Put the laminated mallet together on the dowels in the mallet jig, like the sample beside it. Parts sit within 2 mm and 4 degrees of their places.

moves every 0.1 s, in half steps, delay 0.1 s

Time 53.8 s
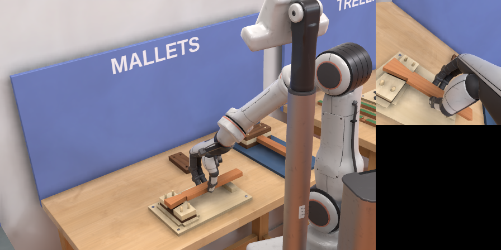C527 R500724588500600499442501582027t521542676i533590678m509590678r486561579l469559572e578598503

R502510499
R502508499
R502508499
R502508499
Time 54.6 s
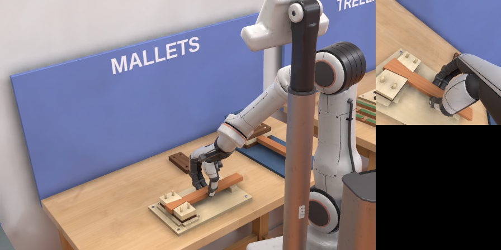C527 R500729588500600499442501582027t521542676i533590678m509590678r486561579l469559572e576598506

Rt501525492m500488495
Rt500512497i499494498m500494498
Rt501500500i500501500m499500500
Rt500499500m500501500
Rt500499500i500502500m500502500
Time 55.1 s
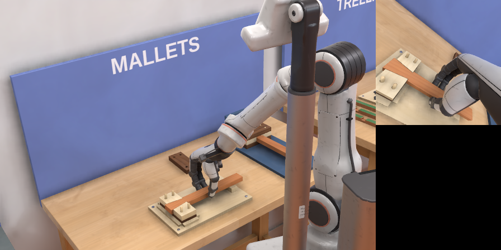C527 R500729588500600499442501582030t521540677i533591678m508591678r486561579l469559572e576598506

Rt500499500i500502500m500502500
R502500499t500497500i500503500m500503500
Rt500493500i500507500m500506500r500499502l500499502
Rt500495500m500506500r500497509l501497508
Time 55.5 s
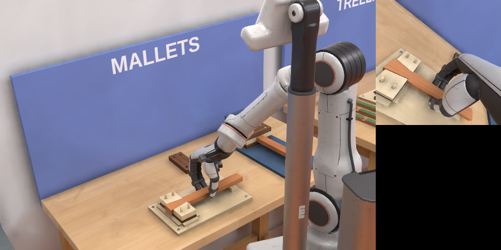C527 R500729588500600499442501582036t521537677i533595678m509594678r486561579l469559572e576598506

Rr500498506l501498506
Rr500499504l502497505
R502498499t500498500i500502500m500502500r500500503l501498504
R502494499t500493500i500507500m500507500
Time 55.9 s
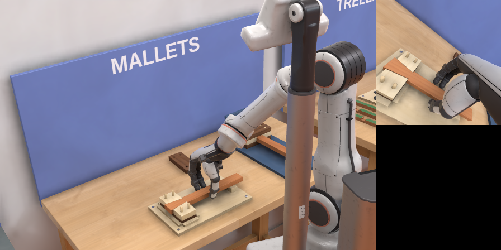C527 R500729588500600499442501582045t521533677i533600678m508600678r486558587l470555580e576598506

R500486500t500487500i500512500m500513500r500500503
R498470507500504500500t500487500i500512500m500512500r500500503l500501502
R498460515500512500500r500500503
R493468527500522500500r500500503l500501502
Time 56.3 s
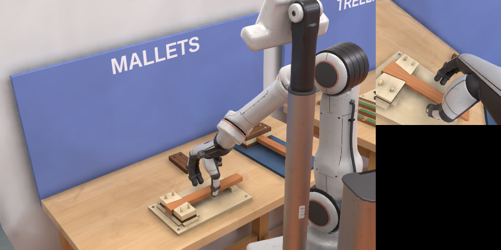C527 R499725589500600499444501583072t521520677i533613678m509613678r486558591l469555583e577598505

R490482538499530498500r500499502
R487492548499538498500
R484496559500548500500l501500500
R481500570502556499500
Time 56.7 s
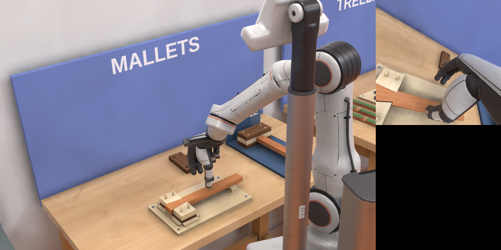C527 R497721597499600498467502594075t521518677i533614678m509614678r486557594l469555585e574598508

R478506581504562499500
R476510584503564497500
R477512586501566498500
R478512581503566497500
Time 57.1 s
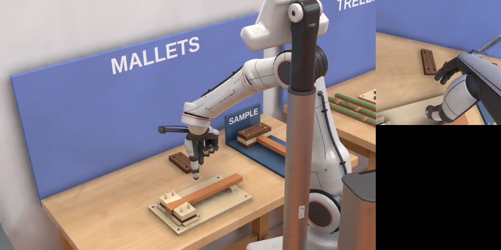C527 R493722613499600498507502600075t521518677i533614678m509614678r486557594l470555585e560602521

R478512581503566497500
R476512582504564499500
R480514576502560499500
R482512568501554498500
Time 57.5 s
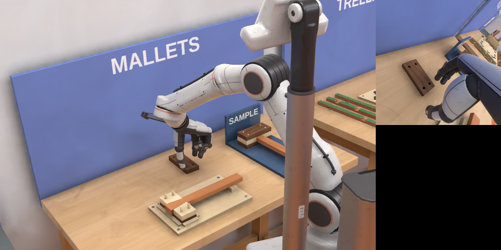C527 R487725633499600499559501581075t521518677i533614678m509614678r486557594l470555585e542614538

R484512559501548498500
R485512550502540499500
R493512535502526499500
R499510517500512500500
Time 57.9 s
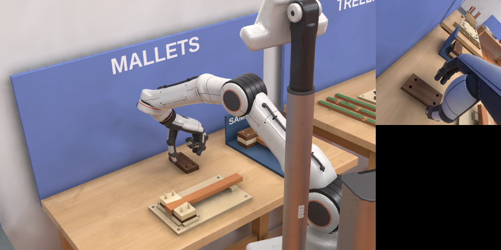C527 R483727645500600500582500557075t521518677i533614678m509614678r486557594l470555585e530631552

R499504504501504502500
R502500499
R502498499502500499500
hold
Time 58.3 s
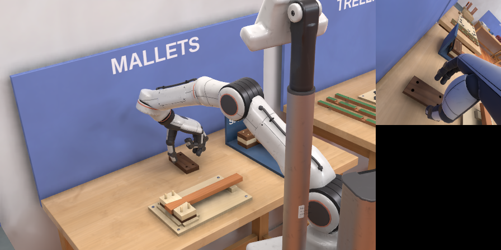C527 R483728646500600500584500554075t521518677i533614678m509614678r486557594l470555585e528635554

hold
R502502491
R502510487
R501522487
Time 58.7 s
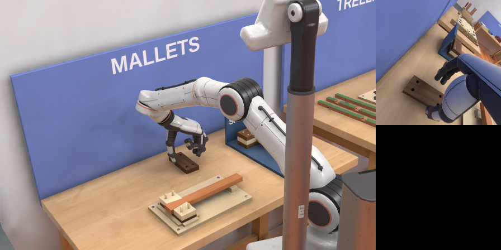C527 R482729646500600500584500554075t521518677i533614678m509614678r486557594l470555585e527636554

R502532491
R503528495
R504516499
R502506499
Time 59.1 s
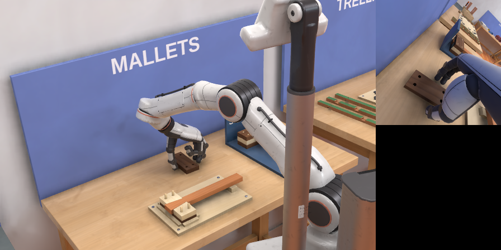C527 R482735644500600500584500554075t521518677i533614678m509614678r486557594l470555585e527636554

hold
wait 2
Rt500506500i500494500m500494500
R504500499t500512500i500489500m500489500
Rt500512500i500488500m500488500
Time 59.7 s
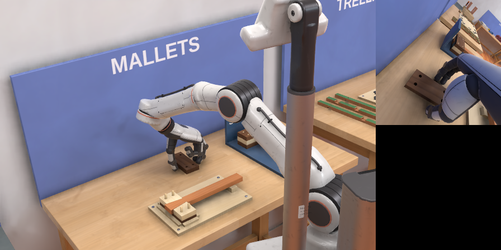C527 R482736645500600500584500554075t521518677i533614678m509614678r486557594l470555585e526637554

Rt500511500i500494500m500494500
Rt500498500i500495500m500495500
Rt501507498i500495499m500495498r500500498l500500499
Rt502518496i499491498m500491497r500500496l500500496
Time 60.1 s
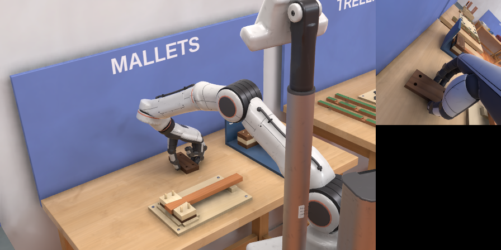C527 R482736645500600500584500554053t521528677i533603678m509603678r486557594l470555585e527637554

R501498498t502529494i499489497m500489496r500500496l501501496
Rt502527494r500500496l501501496
R501492498500502500500t502528494i499486497m500487496r500500496l501501496
R500486494r500501496
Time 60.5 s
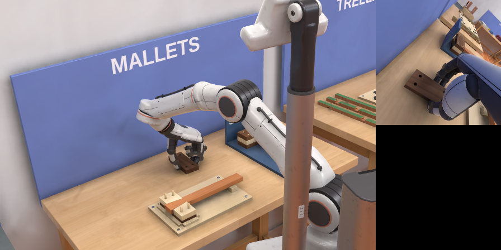C527 R482736644500600500584500554050t522530676i534601678m509601678r486557589l470556580e526637554

R501472481t502527494r500501496l500501497
R500460465t502526494r500501496l500501497
R499452438501498502500
R499452417t502525495i498487498m499488497r499501496l500501497
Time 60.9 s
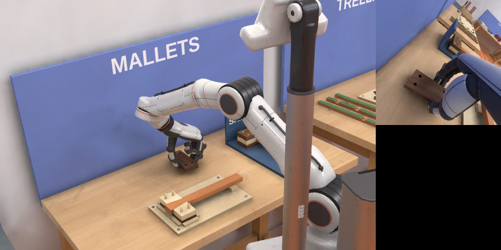C527 R482731641500600500585500553050t521529676i534601678m509601678r486558584l470558576e528633551

R498450401500498500500
R497452397r500502498l500501498
R496454393498498499500t502524495i499488497r500502499
R496456393498498499500t501522495i499489497m500489496r500502499
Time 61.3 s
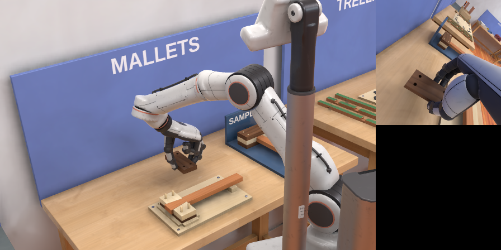C527 R481721620499600501584500554050t521529676i533601678m509601678r486559580l469559573e533620539

R498470392498498499500t501521496m500490497r499502499
R498488392498498499500
R496498393498498499500t501522495
R496498391
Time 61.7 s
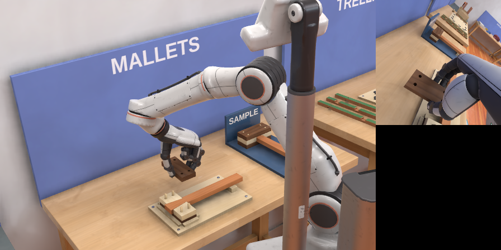C527 R480715597499600501583500556051t521529677i533601678m509601678r486561579l469559572e538611526

R497498397498498499500
R499500409
R498506430t502524495m500489497
R499510452
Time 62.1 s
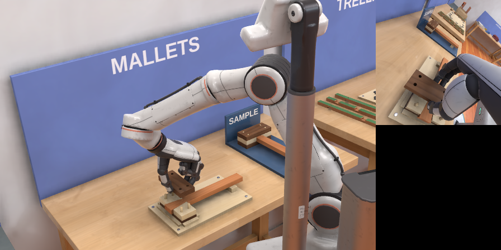C527 R479716576500600501582500557051t521529676i533601678m509601678r485561579l469559572e542608518

R500510477
R502508491
hold
R502500499
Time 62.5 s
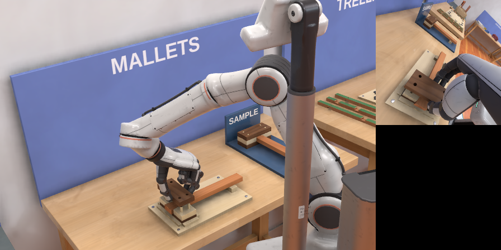C527 R479718569500600500582500557050t521529676i534601678m509601678r485561579l469559572e541607516

hold
hold
hold
R503500495
R504500491
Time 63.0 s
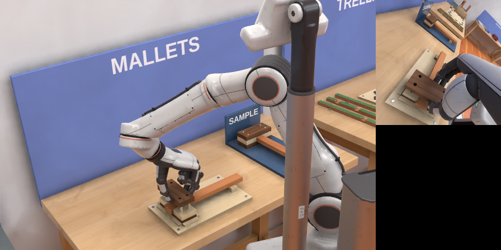C527 R479718569500600500582500557050t521529676i534601678m509601678r485561579l469559572e541607516

R505500490
R504500493
R502502493
R503504495
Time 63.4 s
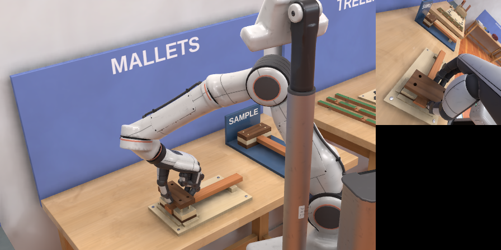C527 R479719567500600500582500557050t521529676i534601678m509601678r485561579l469559572e542607515

R501504498
R502506499
R502508499
R502510501
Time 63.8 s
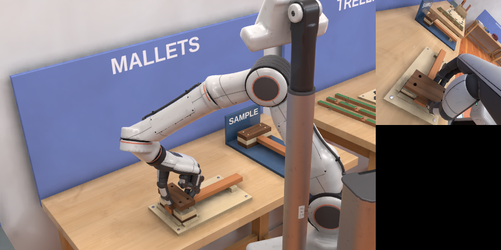C527 R479720566500600500582500557050t521529676i534601678m509601678r485561579l469559572e541607515

R502510499
R502510499
R502508499
R502510499
